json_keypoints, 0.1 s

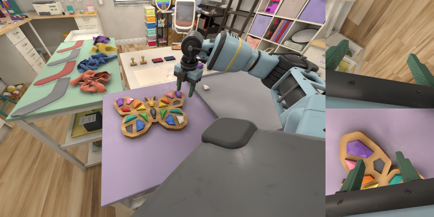R 465 -444 74, 0 0 -100, -100 -6 0, 58. L 414 335 286, 0 0 -100, 0 100 0, 110. Base. Head -43 46. Camera 198 -55 432, 51 -47 -72, -68 -73 0
{"right": {"points": [464.6, -444.8, 194.1, 503.4, -442.2, 74.1, 425.7, -446.7, 74.1]}, "left": {"points": [413.6, 335.6, 405.9, 413.6, 400.5, 285.9, 413.6, 270.5, 286.0]}, "base": [0.0, 0.0, 0.000], "head": [-0.749, 0.800]}

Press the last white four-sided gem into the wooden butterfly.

{"right": {"points": [461.0, -503.0, 194.1, 499.7, -506.8, 74.1, 422.3, -498.4, 74.1]}, "left": {"points": [413.6, 335.5, 405.9, 413.6, 400.6, 285.9, 413.6, 270.6, 285.9]}, "base": [-0.1, -0.1, 0.000], "head": [-0.747, 0.800]}
